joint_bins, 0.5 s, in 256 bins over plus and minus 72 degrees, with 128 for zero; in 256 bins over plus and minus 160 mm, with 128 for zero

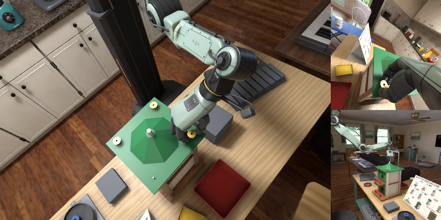R joints 24 40 64 -39 -108 90, 600 -368 342, -1 0 -100, -58 -81 1, 22, tips 21 35 149, 31 77 150, 8 75 150, -13 51 68. Torso joints 826. Base. Camera 770 -559 915, -43 31 -85, 78 60 -18

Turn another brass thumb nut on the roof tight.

134 106 167 144 158 56 67 127 125 128 127 131 128 129 132 128 128 127 134 128 128 128 128
